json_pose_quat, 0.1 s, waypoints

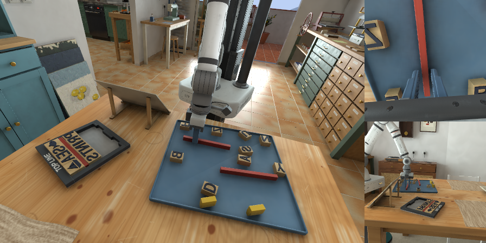R 417 168 29, 0 1 -100, 92 39 1, 21. Base. Camera 865 386 460, -68 -43 -59, -58 81 8
{"arm": {"position": [0.417, 0.168, 0.029], "rotation": [0.000, -0.553, -0.833, -0.004], "gripper": 0.021}, "base": [0.000, 0.000, 0.000]}

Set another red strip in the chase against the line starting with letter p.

{"arm": {"rotation": [0.001, -0.554, -0.832, -0.002], "gripper": 0.007}}
